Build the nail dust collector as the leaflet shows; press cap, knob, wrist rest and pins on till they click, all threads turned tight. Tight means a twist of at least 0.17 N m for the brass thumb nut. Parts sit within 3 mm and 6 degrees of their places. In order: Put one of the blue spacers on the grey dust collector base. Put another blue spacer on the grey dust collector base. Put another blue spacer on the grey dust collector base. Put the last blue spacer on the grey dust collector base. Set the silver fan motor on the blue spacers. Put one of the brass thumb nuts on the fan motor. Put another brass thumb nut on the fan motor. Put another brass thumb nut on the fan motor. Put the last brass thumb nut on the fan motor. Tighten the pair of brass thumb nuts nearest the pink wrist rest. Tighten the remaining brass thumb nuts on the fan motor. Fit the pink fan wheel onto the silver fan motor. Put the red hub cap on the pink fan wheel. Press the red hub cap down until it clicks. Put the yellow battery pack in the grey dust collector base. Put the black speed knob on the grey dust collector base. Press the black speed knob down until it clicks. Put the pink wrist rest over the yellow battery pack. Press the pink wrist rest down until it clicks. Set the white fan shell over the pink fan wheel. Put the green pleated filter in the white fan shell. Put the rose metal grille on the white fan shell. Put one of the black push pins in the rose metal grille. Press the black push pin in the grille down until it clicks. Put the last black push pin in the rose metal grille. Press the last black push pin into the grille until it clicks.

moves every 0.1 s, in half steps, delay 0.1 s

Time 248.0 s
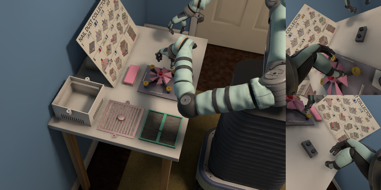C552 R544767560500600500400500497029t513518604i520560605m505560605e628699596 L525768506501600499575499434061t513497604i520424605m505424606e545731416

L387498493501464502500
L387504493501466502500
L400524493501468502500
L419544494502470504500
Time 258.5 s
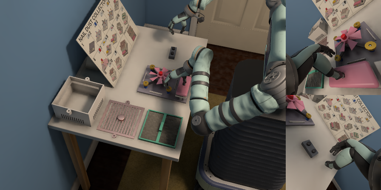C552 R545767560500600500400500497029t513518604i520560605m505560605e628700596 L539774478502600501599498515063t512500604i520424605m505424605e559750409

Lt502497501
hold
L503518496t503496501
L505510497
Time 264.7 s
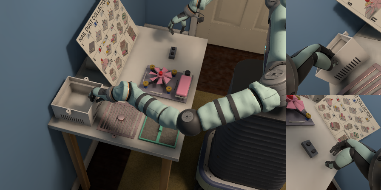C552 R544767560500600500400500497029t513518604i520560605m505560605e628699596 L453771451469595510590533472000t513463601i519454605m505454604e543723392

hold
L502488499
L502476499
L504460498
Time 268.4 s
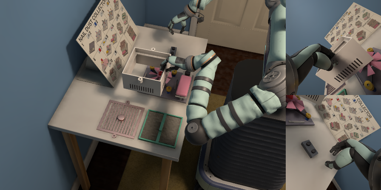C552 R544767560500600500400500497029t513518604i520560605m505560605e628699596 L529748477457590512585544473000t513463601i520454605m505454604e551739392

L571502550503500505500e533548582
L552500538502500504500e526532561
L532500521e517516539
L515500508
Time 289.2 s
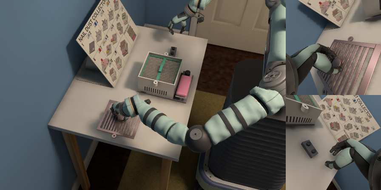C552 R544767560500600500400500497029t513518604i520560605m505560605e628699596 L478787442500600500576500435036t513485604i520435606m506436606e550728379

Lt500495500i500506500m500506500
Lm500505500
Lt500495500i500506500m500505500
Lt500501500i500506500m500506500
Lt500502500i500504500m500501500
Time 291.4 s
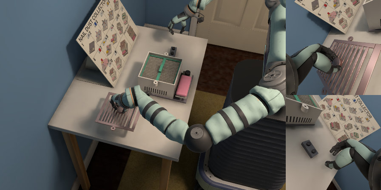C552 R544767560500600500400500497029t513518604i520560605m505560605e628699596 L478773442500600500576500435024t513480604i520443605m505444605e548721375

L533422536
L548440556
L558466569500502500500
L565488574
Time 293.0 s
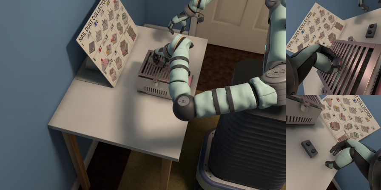C552 R544767560500600500400500497029t513518604i520560605m505560605e628699596 L522758495500600500575500434024t513480604i520443605m505444605e540719404

hold
hold
L501502497
hold
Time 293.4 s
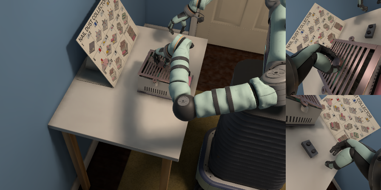C552 R544767560500600500400500497029t513518604i520560605m505560605e628699596 L523758495500600500575500433024t512479604i520443605m506443605e540719404

hold
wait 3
Lt502485497i499509498
hold
hold
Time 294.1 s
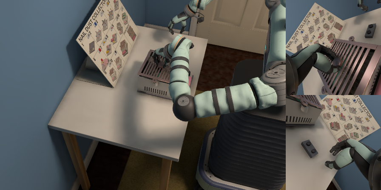C552 R544767560500600500400500497029t513518604i520560605m505560605e628699596 L522758495500600500575500433024t512480604i520443606m506443605e540719404

hold
L500500496500498500500
L500500496501492502500
L501502497502486504500t503485496
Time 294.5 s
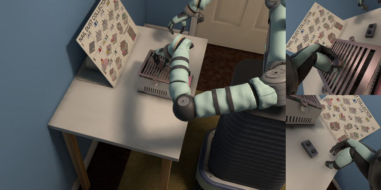C552 R544767560500600500400500497029t513518604i520560605m505560605e628699596 L522758494500600500576500435024t512480605i521443606m506443605e540719404

L504506498502488504500
L501510497
L501512497500500500500
hold
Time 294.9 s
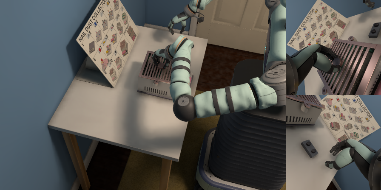C552 R544767560500600500400500497029t513518604i520560605m505560605e628699596 L522760494498600501580502440024t513480605i521443606m506444605e540721405

hold
L501498497
L501496497
L502496499500506500500
L502496499500512500500
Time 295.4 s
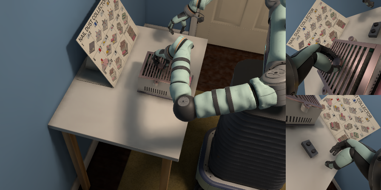C552 R544767560500600500400500497029t513518604i520560605m505560605e628699596 L522760494498600500579502439024t513480605i521443606m506444605e540721405

L501500497
hold
L501506497
L502508499
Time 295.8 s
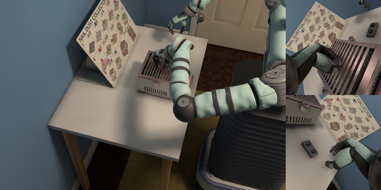C552 R544767560500600500400500497029t513518604i520560605m505560605e628699596 L522759494499600500576501435024t513480605i521443606m506444605e540720404

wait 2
Lt501488497i498507498m500505499
Lt500496499i499502499m500502499
L503500496t500501500i500499500m500499500
Lt500501500i500499500m500499500
L501500497t500502500i500498500m500498500
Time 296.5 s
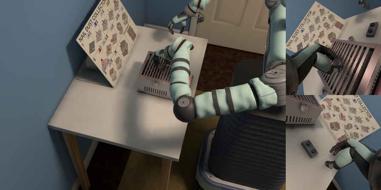C552 R544767560500600500400500497029t513518604i520560605m505560605e628699596 L522760494499600500576501435027t513481605i521442606m506442605e540721404

L501498497t500502500i500498500m500498500
L501494497t500505500i500493500m500494500
L502492499t500508500i500491500m500491500
L502488499t500506500
L502486499
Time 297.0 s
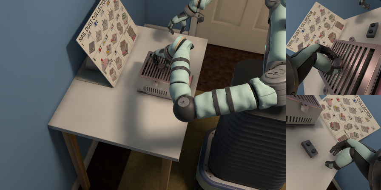C552 R544767560500600500400500497029t513518604i520560605m505560605e628699596 L522759494499600500576501435037t513486605i521436606m506437606e540720404

L501490497i499499500
hold
hold
hold
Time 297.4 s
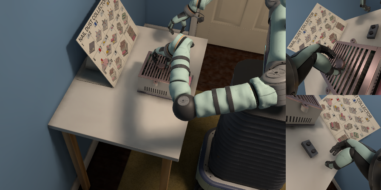C552 R544767560500600500400500497029t513518604i520560605m505560605e628699596 L522756494498600500576501435045t513489605i520432606m506432605e540719404

R499502485t500501500m500499500 L496496480
R494506467t500505499i499498500m500497499 L491486457
R487510446t500501500i499500500m500499500 L484476429500498500500
R482514430t500504500i500498500m500498500 L477470408499496498500
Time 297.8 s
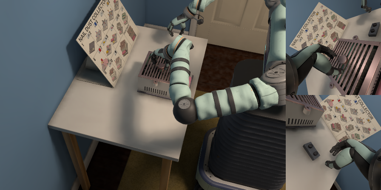C552 R543768556500600500400500497026t513520604i520559605m505558605e626701596 L521754488498600500576502435045t513489605i520432606m506432605e540718400

R483518427t500499501i500500501m500501501 L474472402501496497500
R484520433i501500500 L477476408499496498500
R490520456i500501500 L483490432
R497518477t500499500 L490502460
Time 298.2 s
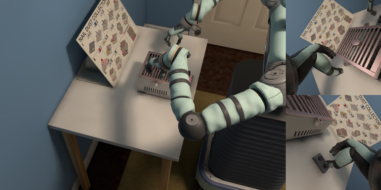C552 R539772541500600500400500497026t513520605i520559605m505559606e617710592 L515748468499600500578501438045t513489605i520432606m506432605e543712381

R501512490 L496504484500498500500
R501504497 L502504495
hold
hold
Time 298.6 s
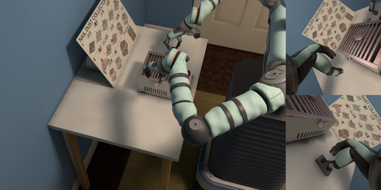C552 R539774539500600500400500497027t513519604i520560605m505559606e614712590 L514749465500600500579500438045t513489605i520432606m506432605e545711376

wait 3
R503526501
R503548501t500503500i500498500m500497500
R501548502501502502500i500499500m500498499
R500534500t500507499i500497500m500496499
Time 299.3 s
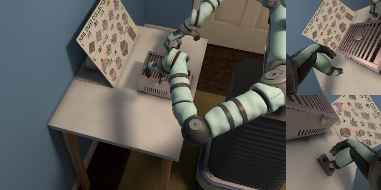C552 R539779539500600500400500497027t513520604i520559605m505559606e615715590 L514749465500600500579500438045t513489605i520432606m506432605e545711376

R502520499t499500500i500499500m500499500
Rt500503500i500498500m500498500
Rt500499500m501500500
Rt500501500i500498500m500498500
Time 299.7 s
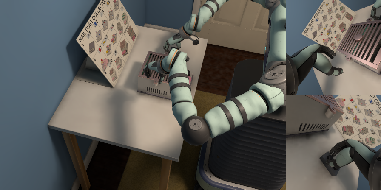C552 R539783540500600500400500498021t513523604i520557605m505556605e615719589 L514749465500600500579500438045t513489605i520432606m506432605e545711376

Rt500504500i500496500m500495500
Ri500496500
Rt500504500i500495500m500495500
Rt500499500i500495500m500495500
Ri500495500m500495500
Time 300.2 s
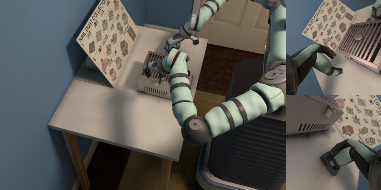C552 R539783540500600500400500498013t513526604i520553605m505551605e615719589 L514749465500600500579500438045t513489605i520432606m506432605e545711376

Ri500495500m500501500
Ri500495500
Rt500502500i500499500m500499500
Rt500506499i499498499m500495499
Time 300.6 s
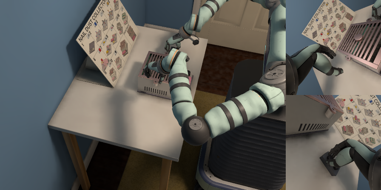C552 R539783540500600500400500498012t513524605i520548606m505549606e615719589 L514749465500600500579500438045t513489605i520432606m506432605e545711376

Rt501511497i499497498m500493498
Ri499496498
Rt501509498
Rt501508498
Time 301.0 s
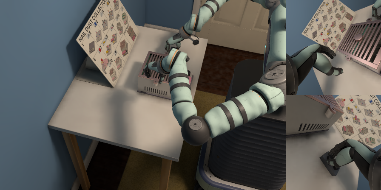C552 R539783540500600500400500498009t513526604i520548605m505548605e615719589 L514749465500600500579500438045t513489605i520432606m506432605e545711376

hold
hold
R502482499
R499458494
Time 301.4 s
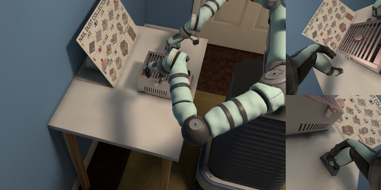C552 R539783540500600500400500498009t513526604i520548605m505547605e615719589 L514749465500600500579500438045t513489605i520432606m506432605e545711376

R493434479e478458501
R484418463
R477416444
R472424431
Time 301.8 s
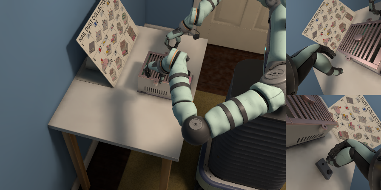C552 R537772537499600500400499498009t513526604i520548605m505547605e611711589 L514749465500600500579500438045t513489605i520432606m506432605e545711376

R469432430500498500500
R471446434
R480476451
R491504471
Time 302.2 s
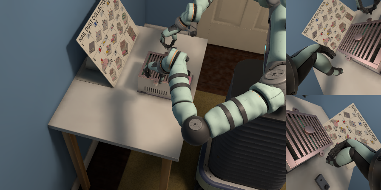C552 R531756522500600500400500497009t513526604i520548605m505547605e598707582 L514749465500600500579500438045t513489605i520432606m506432605e545711377

R499510489
hold
R502502499
hold
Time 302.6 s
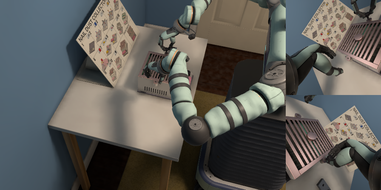C552 R528755517500600500400500497009t513526604i520548605m505547605e595708579 L514749465500600500579500438045t513489605i520432606m506432605e545711376

hold
hold
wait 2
R504502500502500499500
R505504502
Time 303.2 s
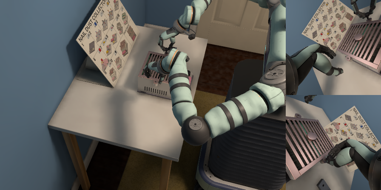C552 R528755517500600500400500497009t513526604i520548605m505547605e595708579 L514749465500600500579500438045t513489605i520432606m506432605e545711376

R504506500
R502508499
R502508499
R503508501
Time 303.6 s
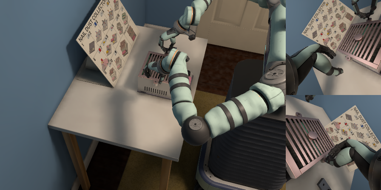C552 R529756517500600501400500497009t513526604i520548605m505547605e595708579 L514749465500600500579500438045t513489605i520432606m506432605e545711376

R503508501
R502506499500498500500
R502504499500484500500
R502504499500474500500
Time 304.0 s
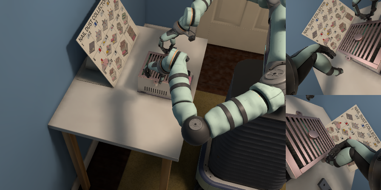C552 R529758517500600501400500496009t513526604i520548605m505547605e595709579 L514749465500600500579500438045t513489605i520432606m506432605e545711376

R503504501500480500500
R501504502
hold
Rt500510497i499495498m500495498
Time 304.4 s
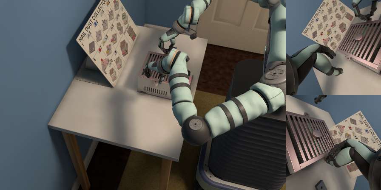C552 R529758517500600501401500483008t513526604i520548605m505547605e597709580 L514749465500600500579500438045t513489605i520432606m506432605e545711376

R502502499500498500500t501513496i499494498m499494497
R504504498500484500500t501515495i499493498m499493497
R504506498500472500500
R502506499500466500500t501513496i498492497m500495498
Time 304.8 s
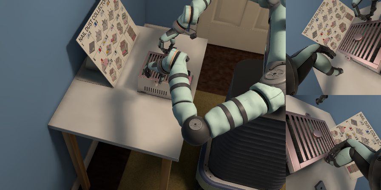C552 R529758517500600501402500478007t513527604i520548605m505546605e597709581 L514749465500600500579500438045t513489605i520432606m506432605e545711376

R502508499500464500500t501514496i498491497
R502508499500462500500
R502508499500462500500
R502508499500464500500
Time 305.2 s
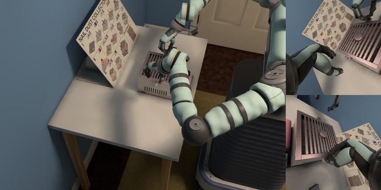C552 R529758517500600501412500453007t513528604i521548606m505545605e599708582 L514749465500600500579501438045t513489605i520432606m506432605e545711376

R502508499500466500500
R502508499500478500500
hold
R502506499
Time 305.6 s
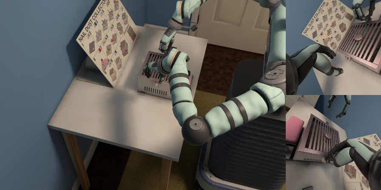C552 R529759517499600501425500434007t513528604i521548606m505545605e599708582 L514749465500600500579501438045t513489605i520432606m506432605e545711377

hold
R502508499500502500500t502515495i497490496
R500510500500516500500t502516494i497489496m500494497
R500512500500530500500
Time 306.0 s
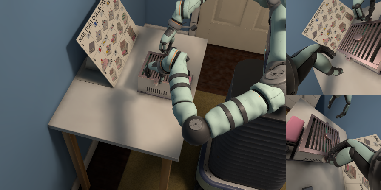C552 R529759517499600501425500434007t513528604i521548606m505546605e599708582 L514749465500600500579501438045t513489605i520432606m506432605e545711377

R502510499500536500500t502517494
R502508499500536500500e494496497
R502510499500536500500
R502510499500538500500
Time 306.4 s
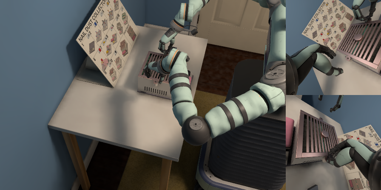C552 R529759517500600501411500454006t512527604i521548606m505545605e598708582 L514749465500600500579501438045t513489605i520432606m506432605e545711377

R503510501500538500500
R503508501500536500500
R500508500500522500500
R500508500500508500500t505517494i497489495
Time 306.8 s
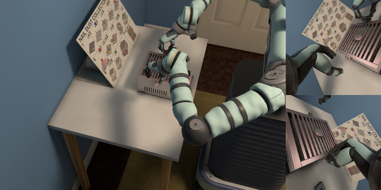C552 R529759517500600501402500480006t511528604i521548606m505546605e596709581 L514749465500600500579501438045t513489605i520432606m506432605e545711377

hold
hold
R502506499
R502504499t504513496i497492497m499496498
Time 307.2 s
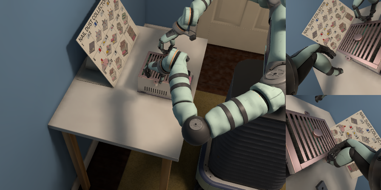C552 R529760517500600501401500483006t512528604i521547605m505545605e596709580 L514749465500600500579501438045t513489605i520432606m506432605e545711377

R502502499t501504499i499497499m500499499
R502500499t500499500i500501500m500501500
Rt500499500
Rt500498500i500502500m500502500
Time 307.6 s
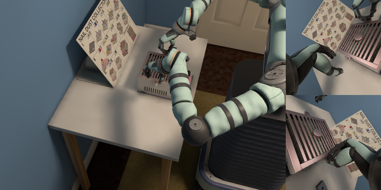C552 R529759517500600501401500483008t512526604i521548606m505547605e596709580 L514749465500600500579500438045t513489605i520432606m506432605e545711377

Rt500498500i500502500m500502500
R504498498t500495500i500508500m500508500
R502494499t501492500i500510500m500512500
R503490501t501494500i499508500
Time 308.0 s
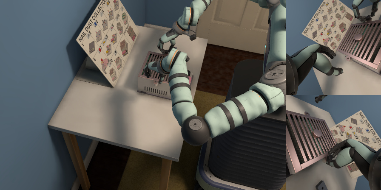C552 R529759517500600501401500483017t511522604i521553606m505551605e596709580 L514749465500600500579500438045t513489605i520432606m506432605e545711376

R503484501t501498500
R502482499
R502488499
hold
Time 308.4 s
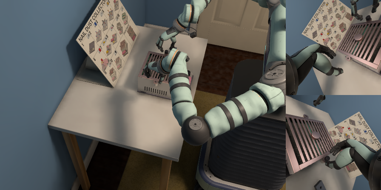C552 R529755517500600501401500483028t512519604i520559606m505560605e596706581 L514749465500600500579500438045t513489605i520432606m506432605e545711376

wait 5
Rt500501500i500499500
R504502498498500501500t501512498i499494499m500495499
Rt500502500i500497500m500499500
Rt500504500i500495500m500496500
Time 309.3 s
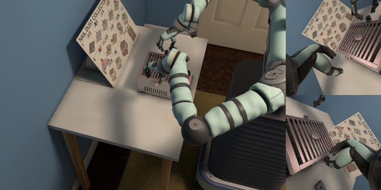C552 R529755517500600500401500483021t513524604i520556605m505558605e596706581 L514749465500600500579500438045t513489605i520432606m506432605e545711376

Rt500501501i500496500m500497501
Ri500495500m500496501
Rt500503500i500495500m500496500
Rt500504500i500495500m500495500
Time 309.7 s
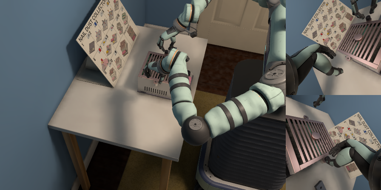C552 R529755517500600500401500483015t513526604i520552605m505554605e596706581 L514749465500600500579500438045t513489605i520432606m506432605e545711376

Rt500504500m500495500
Rt500504500m500495500
Rt501512496i499493498m500494497
Rt504530485i497484493m499486492
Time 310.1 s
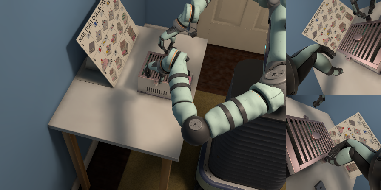C552 R529755517500600500401500483005t513530604i520547605m505549605e596706581 L514749465500600500579500438045t513489605i520432606m506432605e545711376

Rt500503499i500498499m500498499
Rt500503499i499498499m500498500
R502504499t500492503i500504501m500504503
R502508499t500496502i500501501
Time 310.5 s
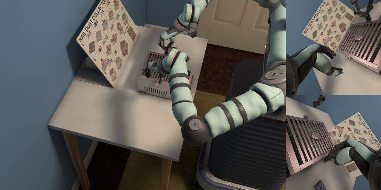C552 R529755517500600500401500483000t513538602i520544604m505544603e596706581 L514749465500600500579500438045t513489605i520432606m506432605e545711376

R502510499t500494502i501502501m500503502
R503508501
R503508501i500501500
R503510501
